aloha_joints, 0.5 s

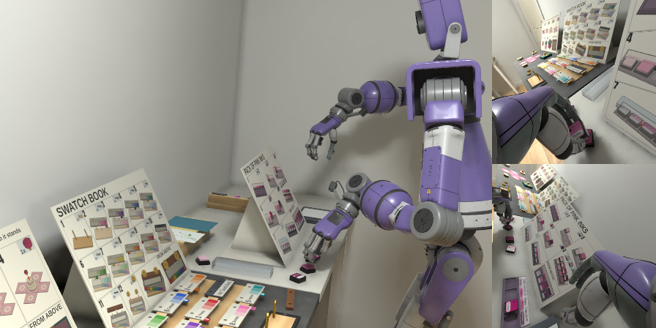R joints 47 80 -48 125 80 -50 -3, 369 -240 243, 0 0 -100, 71 70 0, 42, tips 16 19 124, 24 75 125, 6 76 125, -10 40 66. L joints -1 29 -39 124 -25 -101 118, 287 197 52, 27 -9 -96, -32 -95 0, 27, tips 16 -28 123, 24 -70 125, 6 -70 124, -10 -42 56. Torso joints 533. Base. Camera 19 1800 625, 28 -94 -21, -95 -30 8
[-0.009, 0.507, -0.686, 2.169, -0.435, -1.766, 2.051, 0.28, 0.016, -0.028, 0.123, 0.024, -0.070, 0.125, 0.006, -0.070, 0.124, -0.010, -0.042, 0.056, 0.826, 1.391, -0.838, 2.178, 1.401, -0.880, -0.060, 0.44, 0.016, 0.019, 0.124, 0.024, 0.075, 0.125, 0.006, 0.076, 0.125, -0.010, 0.040, 0.066, 0.533, 0.000, 0.000, 0.000]

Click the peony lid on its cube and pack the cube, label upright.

[0.150, 0.572, -0.740, 2.163, -0.239, -1.831, 1.699, 0.13, 0.019, -0.057, 0.112, 0.022, -0.054, 0.121, 0.005, -0.055, 0.119, -0.010, -0.043, 0.056, 0.827, 1.393, -0.836, 2.180, 1.402, -0.880, -0.060, 0.44, 0.016, 0.018, 0.124, 0.024, 0.076, 0.125, 0.006, 0.076, 0.125, -0.010, 0.041, 0.065, 0.533, 0.000, 0.000, 0.000]
